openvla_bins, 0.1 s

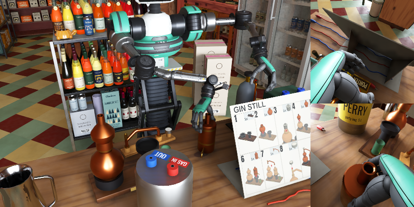R 247 108 1249, 25 95 18, -79 31 -53, 84, tips 16 -2 126, 21 100 126, 4 93 125, -13 93 121, -28 94 107. L 476 -82 1198, -49 87 -4, -84 -46 30, 60, tips 15 -9 124, 21 -84 126, 4 -84 126, -12 -84 122, -28 -86 109. Base. Camera 811, -3 -89 -46

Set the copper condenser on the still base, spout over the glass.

128 128 128 128 128 128 171 127 127 128 128 128 128 128 126 128 128 128 128 128 128 128 128 128 128 128 128 128 159 128 128 128 128 128 128 128 128 128 128 128 128 128 128 128 128 128 128
